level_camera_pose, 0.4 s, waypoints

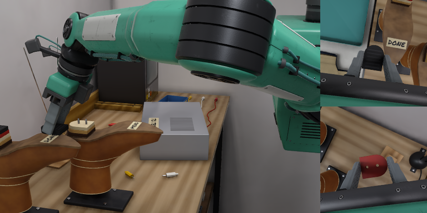R -318 383 1174, -44 89 -16, -36 -1 93, 53. L -221 295 792, -40 91 10, 23 0 97, 40. Base. Camera 1391, 0 31 95, 100 0 0
R420596543456589484464499593053 L445574448460591510523500597040 B500500500

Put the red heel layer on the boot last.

R430580528468589467428500569048 L445574448460591510523500597030
